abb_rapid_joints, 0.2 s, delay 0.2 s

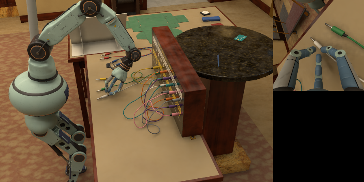R joints 10 40 104 -19 67 -16, 308 -145 35, -63 -21 -75, 71 24 -66, 16, tips 0 -16 147, 13 8 146, -14 8 147. Torso joints 278. Base. Camera 234 -1628 1085, 12 80 -58, 98 -18 -4
MoveAbsJ [10.5,39.7,104.2,-19.3,67.0,-15.6], vmax, fine, tool0;
g_MoveTo 15.9;
Set_thumb [0.0,-16.2,146.8];
Set_index [13.4,8.2,146.3];
Set_middle [-13.7,8.3,146.7];
Set_torso [278.0];
Set_base [0.0,0.0,0.0];

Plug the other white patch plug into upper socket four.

MoveAbsJ [10.4,41.9,105.4,-19.7,63.9,-14.4], vmax, fine, tool0;
Set_index [13.5,8.3,146.3];
Set_middle [-13.6,8.3,146.7];
Set_base [0.1,0.0,0.0];
